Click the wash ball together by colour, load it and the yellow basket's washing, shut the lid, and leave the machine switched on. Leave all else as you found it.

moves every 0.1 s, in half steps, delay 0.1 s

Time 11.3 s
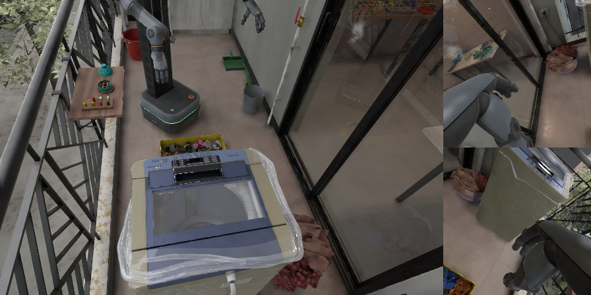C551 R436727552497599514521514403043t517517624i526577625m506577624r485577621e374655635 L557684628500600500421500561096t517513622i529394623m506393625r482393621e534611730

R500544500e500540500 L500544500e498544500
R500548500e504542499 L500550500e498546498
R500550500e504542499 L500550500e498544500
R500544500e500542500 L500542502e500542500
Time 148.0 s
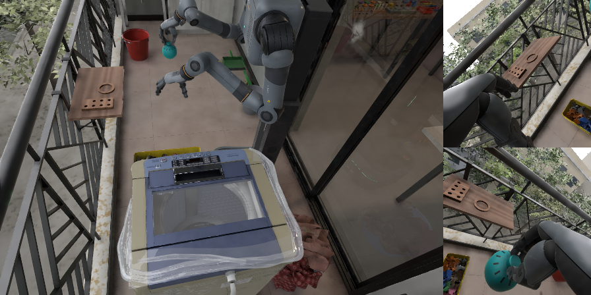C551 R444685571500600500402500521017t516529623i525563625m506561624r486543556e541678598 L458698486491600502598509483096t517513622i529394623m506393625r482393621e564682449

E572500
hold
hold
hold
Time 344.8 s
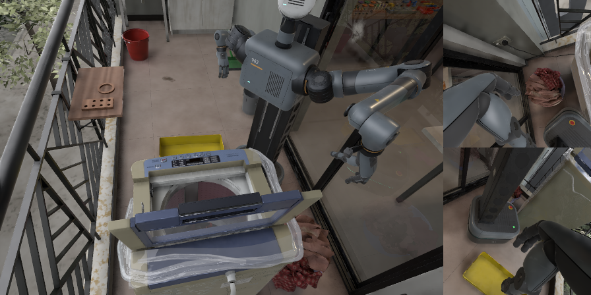C551 R523755621496599514521514403061t516508624i527585625m506586624r484586621e574684580 L613668372479581554437446556090t517508623i528403626m506399625r483399621e666616431

R500456500e500456500 L500456500e500456500
R500458500e498458501 L500458500e500456500
R500466500e496460501 L500464500e500456500
R500474500e496466501 L500474500e500462500
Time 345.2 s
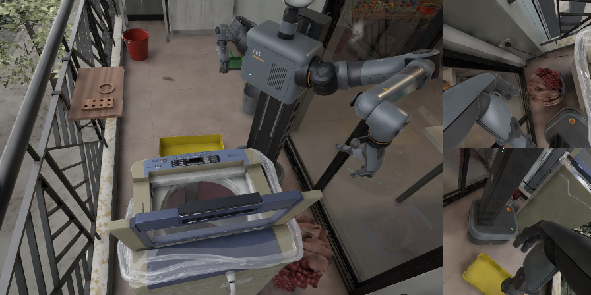C551 R523747621496599514521514403061t516508624i527585625m506586624r484586621e573674580 L613659372479581554437446556090t517508623i528403626m506399625r483399621e666606431

R500482500e498478501 L500482500e498476501
R500490500 L500490500e500490500
R500494500
hold
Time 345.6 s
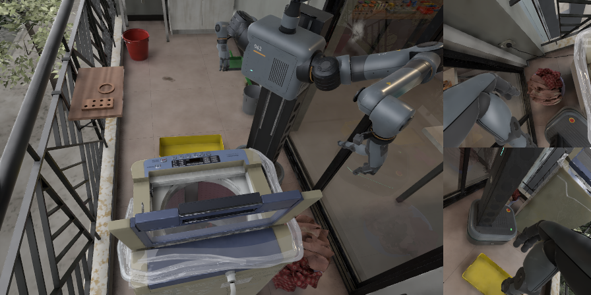C551 R523744621496599514521514403061t516508624i527585625m506586624r484586621e573671580 L613657372479581554437447556090t517508623i528403626m506399625r483399621e666603431

hold
R478502479498504499500 L493488489498504509500t500494500i500500499m500505500r501506500
R456506458493506498500 L484476479496510518500t500488500i500505499m500511500r501511500
R436510440491508498500 L477466469494514522500t500488500i500505498m500511500r501512500
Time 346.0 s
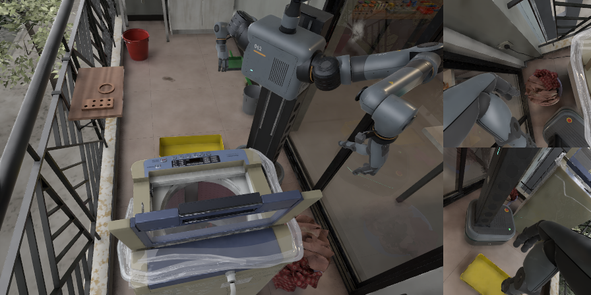C551 R518745617497599512519512402061t516508624i527585625m506586624r484586621e572673580 L611655370476581554442443559081t517502624i528406627m506403625r483404621e666603430

R425512429491512498500e474538495 L474462464491518527500t500490500m500511500r501512500
R422514426489512497500e469542492 L474462464492518531500t500496500i500504499m500505500r500505500
R425514427489512497500e465540493 L474462464492518531500t500495500i500504500m500505500r500505500
R425512427489512499500 L474462464492518531500i500505500m500504500
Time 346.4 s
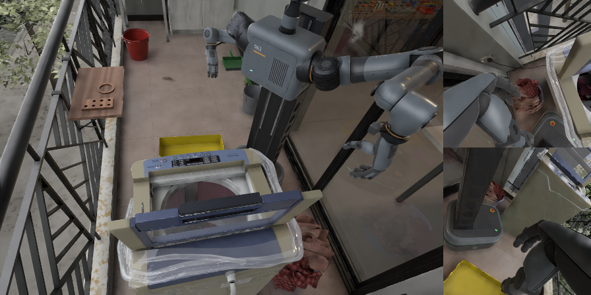C551 R504748603500600505511505401061t516508624i527585625m506586624r484586621e567679579 L606647363467578553461438568065t517493624i527411625m506413625r484414621e666605428

R422512426489512499500 L474462464492518531500i500504500
R422512426489512497500 L476464465492516531500t500498500i500504500
R422514426489512497500e457524501 L476466465492516531500t500495500i500502500m500502500
R425514427489512499500e457522501 L477466467492518531500t500499500m500501500
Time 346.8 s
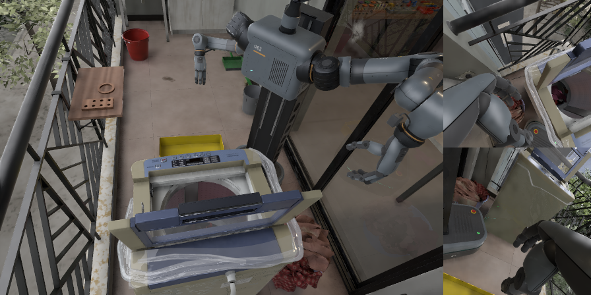C551 R485751584503600496501496400061t516508624i527585625m506586624r484586621e556688579 L599638354455571554489436576057t517490624i527416625m506417625r484417621e665607423

R425514427489512499500e455520502 L475466467492518531500t500495500i500503500m500502500
R425514427489512499500e451520503 L476466465492518531500t500501500i500501500m500500499
R423514427489512499500 L476466465492518531500
R422514426489512499500 L474466465492518531500m500499500
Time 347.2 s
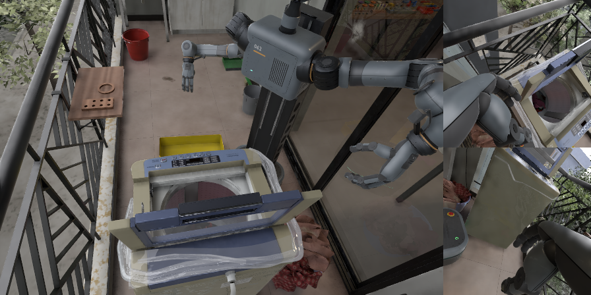C551 R470754570504599489493489401061t516508624i527585625m506586624r484586621e548691579 L594631348448564556512441579053t517487624i527418625m506418624r484417621e664609419

R424514425489512499500 L474466465492516531500t500502500
R424514425489512499500 L474466465492516531500
R425512429489512499500e442530468 L474466465492518531500
R423514427489512499500e440530462 L474466464492518531500
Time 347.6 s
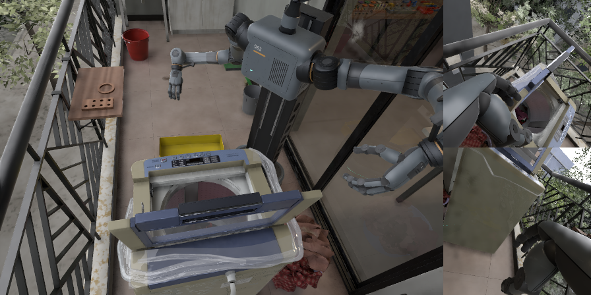C551 R451758551504598479482480404061t516508624i527585625m506586624r484586621e532700573 L588622339441554560539453579056t517489624i527417625m506417625r484417621e658612410

R423514427489512499500e440524462 L471466462492518531500
R424512425491512498500e440520462 L464462460490518532500
R426510425491512498500e442516460 L456460458489516528500
R429506422491512498500e445514459 L435460457486510516500
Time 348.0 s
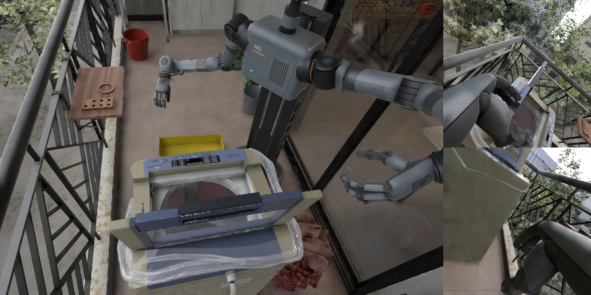C551 R434761534504596471473473407061t516508624i527585625m506586624r484586621e518704564 L580614330439545565558470576056t517489624i527417625m506417625r484417621e648615399

R432500417494510500500e449512458 L417466460485504504500
R440492415496508499500e456508458 L414478473486494487500
R445482409496506499500 L418488487487486474500
R457472408 L433496497488482470500
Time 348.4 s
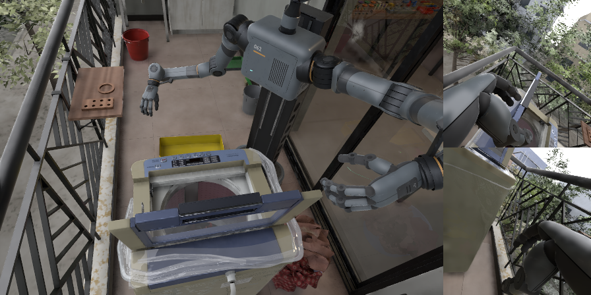C551 R420759515504594467467470410061t516508624i527585625m506586624r484586621e507706555 L562609323441556559555474579056t517489624i527417625m506417625r484417621e635613392

R466462405 L442502501490482470500
R477454407503498503500 L449506501492480469500
R485448407505496503500e482504472 L449508503492480469500
R497440410507496502500e483502474 L449508503492482469500
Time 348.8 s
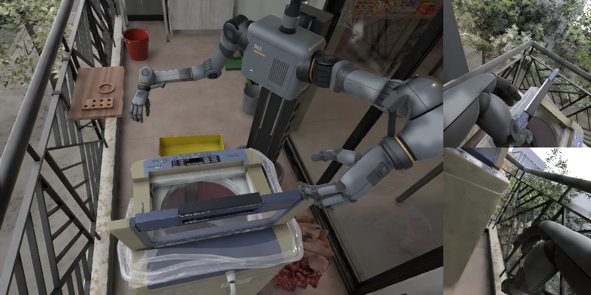C551 R415751497503595469468471410061t516508624i527585625m506586624r484586621e502706551 L552611323448570548539469587056t517489624i527417625m506417625r484417621e630611390

R503434412507494502500 L449506503492482469500
R510430414509490504500 L450506505492482469500
R518430419511490503500 L450506505492482469500
R518428421511490503500 L449508503492482469500
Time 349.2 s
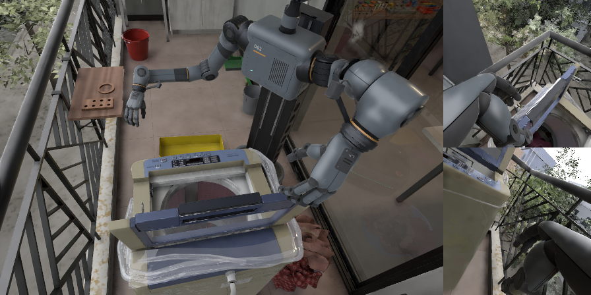C551 R416735476502597476475478406061t516508624i527585625m506586624r484586621e496705545 L540613324462585536516468593056t517489624i527417625m506417625r484417621e618607389

R520426420509488504500 L447510502491482467500
R520426420511488501500e459486463 L445510502491482467500
R520428420511490501500 L445510502492482469500
R518428421511490503500 L445510502492482469500
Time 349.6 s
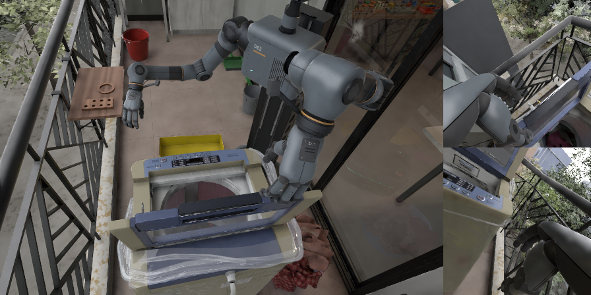C551 R420721460502599484482485403061t516508624i527585625m506586624r484586621e489703540 L530615324477593528498471596056t517489624i527417625m506417625r484417621e604604389

R520426420511488503500 L445514504492484471500
R521428422511490501500 L455534504494486477500e425500520
R521430422509490502500 L469556502495490483500
R518440435507492502500 L487564499497494490500
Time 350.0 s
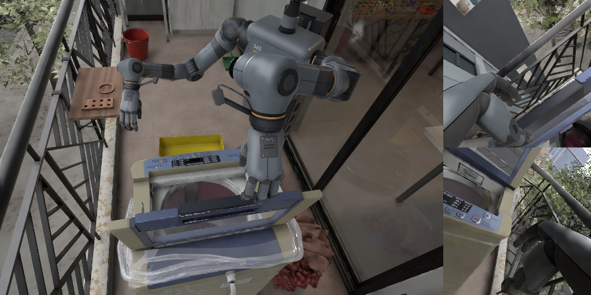C551 R424705443501600493490493401061t516508624i527585625m506586624r484586621e478696529 L520621324493598521482478596056t517489624i527417625m506417625r484417621e584603393

R514454451507494502500 L499562496
R508476475 L504554499
R502492493 L501544502
R499500502 L499526504
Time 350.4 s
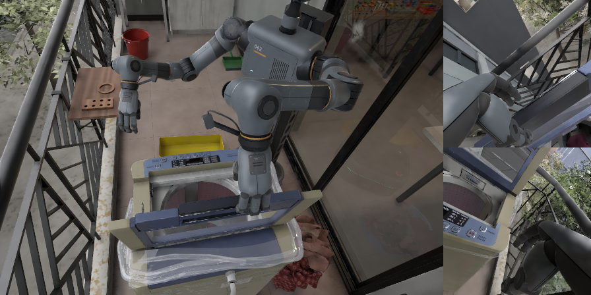C551 R427697434500600497494497400061t516508624i527585625m506586624r484586621e472690521 L519635324496598520480479596056t517489624i527417625m506417625r484417621e588609390

hold
L498500501
hold
L502500499
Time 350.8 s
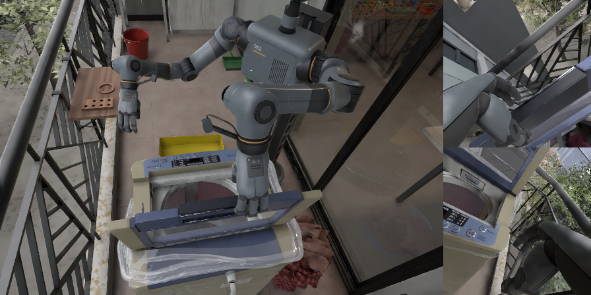C551 R426697435500600496494496400061t516508624i527585625m506586624r484586621e472690521 L519636324496598520480479596056t517489624i527417625m506417625r484417621e588609389

hold
L501502502
L498516501
L498532501
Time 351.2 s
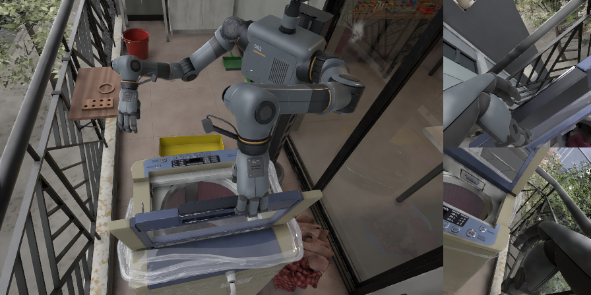C551 R426697435500600496494496400061t516508624i527585625m506586624r484586621e472690521 L519638324496598520480479596056t517489624i527417625m506417625r484417621e589610389

L498542501e515510494
L496544501500502500500
L496542501
L498536501
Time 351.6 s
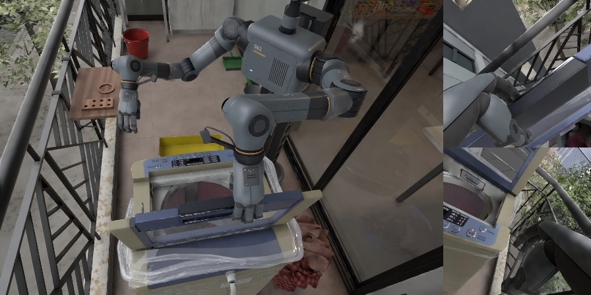C551 R426698435500600496494496400061t516508624i527585625m506586624r484586621e472690521 L518647324496598520481479596056t517489624i527417625m506417625r484417621e591613387

L498520501
hold
hold
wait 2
L501498504502500501500t500498500i500503500m500503500r500503500
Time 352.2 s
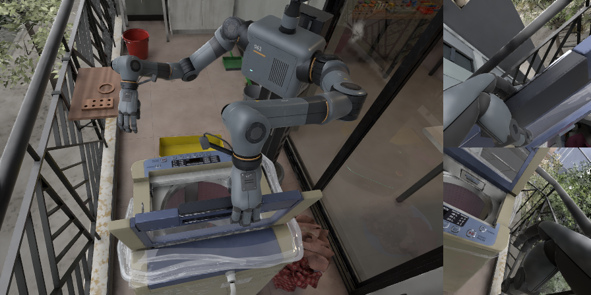C551 R426697435500600496494496400061t516508624i527585625m506586624r484586621e472690521 L518650324496598520481479596056t517489624i527417625m506417625r484417621e592614387

L500498506506500500500t500492500i499508500m500509500r501508500
L500498506508500500500t500488500i499512500m500512500r501512500
L498496507507500502500t500489500i499512500m500512500r501512500
L498496509507500502500t500489500i499507500m500507500r500505500
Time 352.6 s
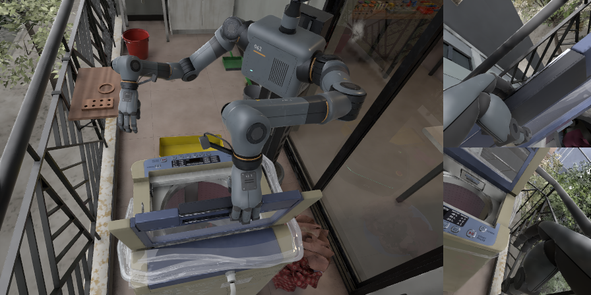C551 R426697435500600496494496400061t516508624i527585625m506586624r484586621e472690521 L518649325495597525481475595039t517481624i526426625m506426625r485424621e591614387

L498496509507500502500t500497500i500498500m500505500r500497500
L498496509507500502500t500496500m500504500
L498496509506500500500t500499499i500504499m500501499r500501500
L498496509506500500500t501492498i499510499m500503499r500502499
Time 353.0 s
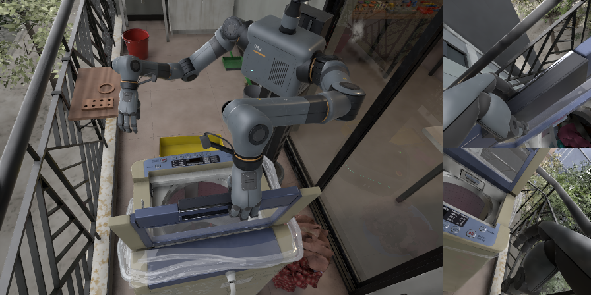C551 R426697434500600496494496400061t516508624i527585625m506586624r484586621e472690521 L517649327494595529481470594030t517475624i526427625m506431625r485425621e590614387

L499496511509500502500t501486496i499514498m500505498r500503499
L498494523513500503500t501482495i499514497m500506498r500503499
L493492537519500503500
L491492550524500504500t501484495i499514496m500505498
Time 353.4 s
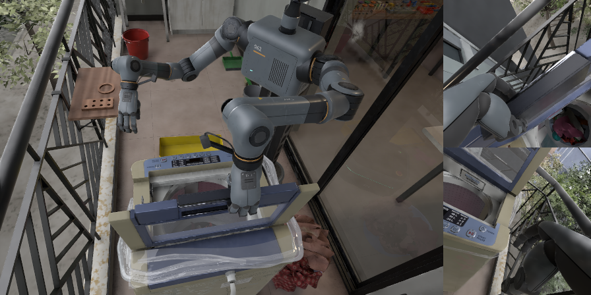C551 R426698434500600497494497400061t516508624i527585625m506586624r484586621e472690521 L516649331493592538482461590018t517468622i525432625m506435624r485428620e589614387

L489492561524500506500t501487496m500504499
L488494565524500506500t501490497i499511497m500502500r500501500e513494501
L490498565522500505500t501492498i499511498m500500501
L490500565520502505500t501493498
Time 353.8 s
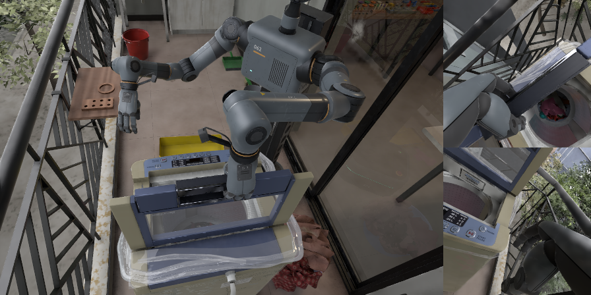C551 R426698434501600497494497400061t516508624i527585625m506586624r484586621e472690521 L514649342489585552482447583014t517466622i525432624m506438623r485429620e591614387

L489504567518502504500t501493498
L490510565513500503500
L490512565511500503500t501490498i499510498
L490514563511502503500t501489497
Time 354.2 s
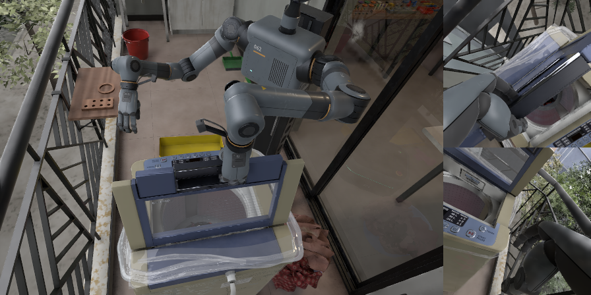C551 R426698434501600497494497400061t516508624i527585625m506586624r484586621e472690521 L511651358487578562484437576023t517472623i525433625m506433625r485430620e596615386

L490516563t501489497i499507499
L490520563504500501500i500506499m500506498
L491524560t500489497
L493524552t500490497m500503499
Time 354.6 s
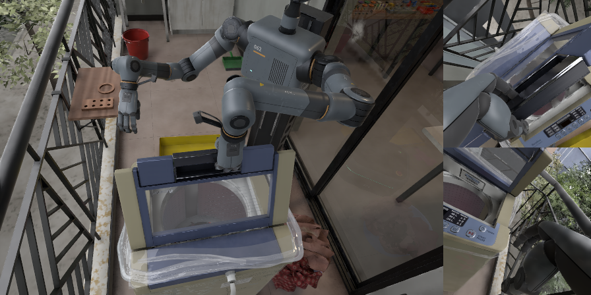C551 R426698434501600497494497400061t516508624i527585625m506586624r484586621e472690521 L508656369487575565485434573025t517474624i525431625m506433625r485430620e598617385

L496520540i499509498m500500501r500501500e506502498
R502498501 L498510523i499510498r500502500e504496501
Lt501493498i499511497m500501500
L502494501i499510498r500503500
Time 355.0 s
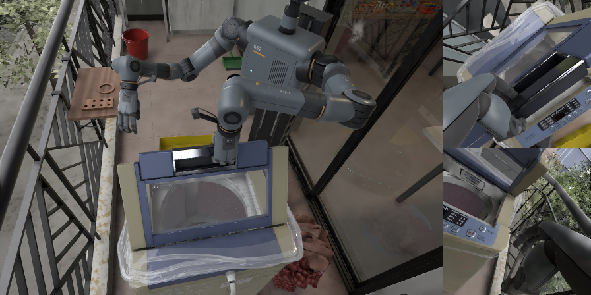C551 R426698434501600497494497400061t516508624i527585625m506586624r484586621e472690521 L507661378487574566485433573019t517469622i525431625m506435624r485429621e599618385

Lt501494499
L503496503t501496499i499507499
L499506519496500501500t500498500i500503500m500501500r500501500
L495518536494500500500t500501500i500499500m500499500r500499500
L493532550491500498500m500498500r500498500
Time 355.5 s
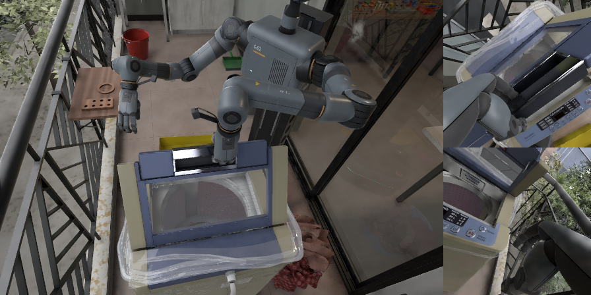C551 R426698434500600497494497400061t516508624i527585625m506586624r484586621e472690521 L506663380487575565485433573020t517469623i526430626m506435624r485429621e599618384

L492544554491500498500t500502500i500500499m500498500r500498500
L493550552489498497500
L494552547487498497500
L494554541487500497500i500503500r500501499
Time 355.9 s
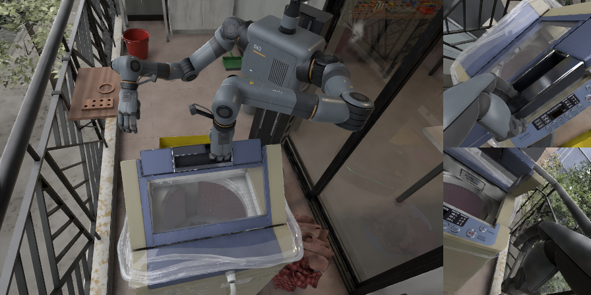C551 R426698435501600496494496400061t516508624i527585625m506586624r484586621e472690521 L504673391488579560484439578025t517471623i526427625m506432625r485426621e598621384

L496558538489500497500i500504500
L495560536487500497500e482510501
L496560532487500497500i500505499e480512501
L497560528485500498500m500501499r500502500e478516502
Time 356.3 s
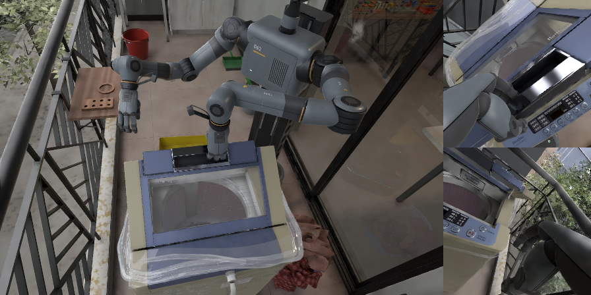C551 R426698434500600496494496400061t516508624i527585625m506586624r484586621e472690521 L502687399490584553483446583025t517471623i526427625m506432625r485426621e593624384

L497562526483500498500e474518503
L497556521485500498500i500504499m500501499
L500544515487500497500i500504499
L500524508m500501500r500501499
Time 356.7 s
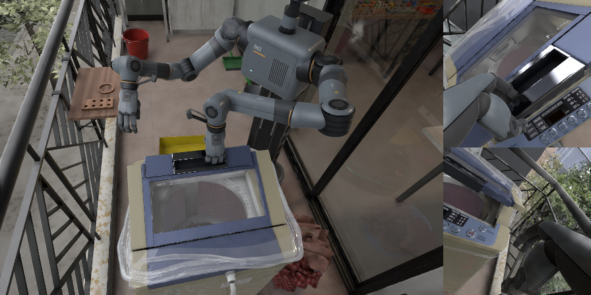C551 R426698434501600496494497400061t516508624i527585625m506586624r484586621e472690521 L502700404491589545483454587024t517471623i526428625m506433624r485427621e589628385

Li500504499
hold
Li500504499
L502496501t500503500i500502500m500498500r500498500
L500508506496498499500t500509501i500497500m500491500r499492500
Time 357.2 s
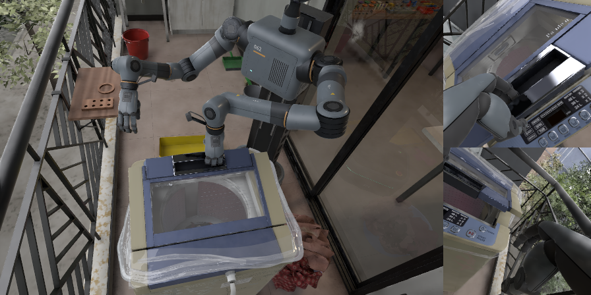C551 R426698434500600496494497400061t516508624i527585625m506586624r484586621e472690521 L501703405492590542482457589023t517471623i526429625m506433624r485427620e588629385

L499522513491498498500t500510501i500496500m500489500r499491500
L500532515489500499500t500508501i500496499m500490500r499492500
L499534513489500499500t500505500m500494499
L498534509491500498500
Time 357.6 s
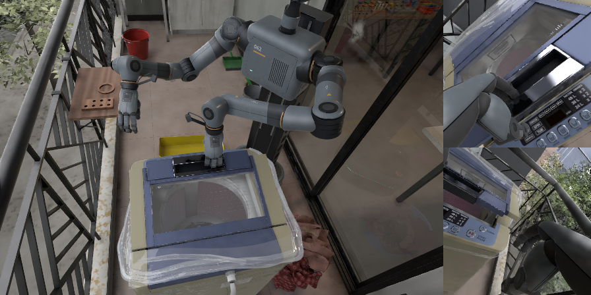C551 R426698434500600496494496400061t516508624i527585625m506586624r484586621e472690521 L501708406492592538481461590041t517480624i526422625m506422625r484418620e585631385

L500530506491500498500i500504499
L501526504i500505499m500501500r500501501
L501522504496500501500i499506499m500502500e492502502
Re503502497 L501522502496500499500i499506500m500503501r500502500e490504503
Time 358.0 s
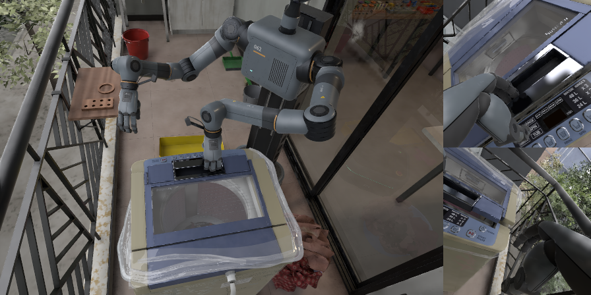C551 R426698434500600496494497400061t516508624i527585625m506586624r484586621e472690521 L501716407494594533481466592046t517482623i527420624m506419624r484416621e581635386

L501520502494500500500i499507500m500504501r500503500e488508503
L501522502i499507500
L500520500496500501500m500504500
L502518499494500500500i499507499r500502500
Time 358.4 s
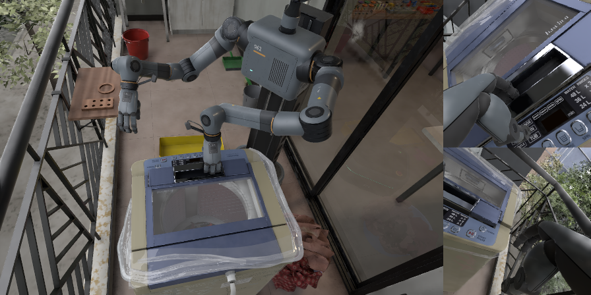C551 R426698434500600496494497400061t516508624i527585625m506586624r484586621e473690520 L501723407494595531481469593044t517482623i526421625m506422625r484418621e579638387

L502512499491502498500i499507499m500503499
L503502495489500499500
L503492489487500499500
L503482487487500497500r500501500
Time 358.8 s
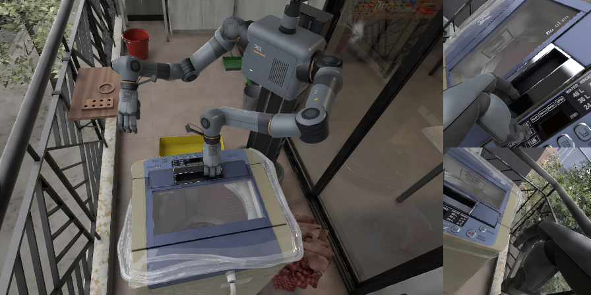C551 R426698434500600496494496400061t516508624i527585625m506586624r484586621e473690520 L501726406495597525481475595041t517482623i526425625m506425625r484420621e578638388

L503474489489500499500r500502500
L504464491493500498500r500503500
L504456493i500497500m500499500r500503500
L503450495498500499500
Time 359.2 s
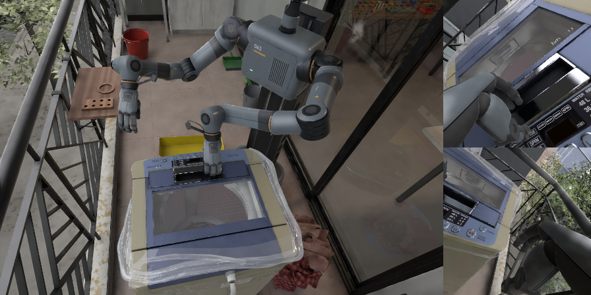C551 R426697435500600496494496400061t516508624i527585625m506586624r484586621e473690520 L502720403496598519480481596039t517482623i526428624m506425624r485422621e578636388

L501450496i500496500e508470498
L501470498i500498500m500499500e501476502
Le502492499
hold
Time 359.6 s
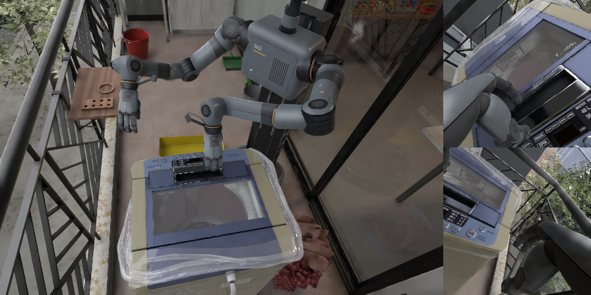C551 R426698435500600496494496400061t516508624i527585625m506586624r484586621e473690520 L502711402497598517480482596041t517482623i526424624m506424624r485423621e579630387

hold
hold
L500498500
hold
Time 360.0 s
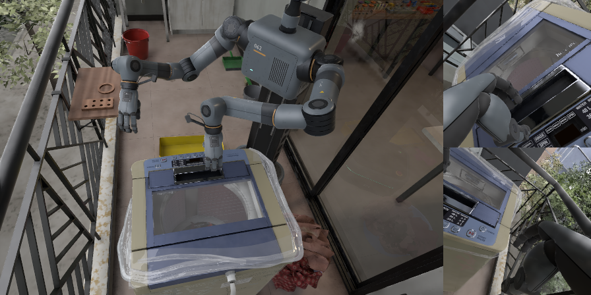C551 R426698435500600496494496400061t516508624i527585625m506586624r484586621e473690520 L502711402497598518480482596042t517482623i526424624m506424624r485423621e579630387

L500498500
L500498500
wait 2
L500500500
Rt500499500i500502500m500499500
Rt500495500i500506500m500489498r501494499
Rt500488500i501513500m500467481r502473489
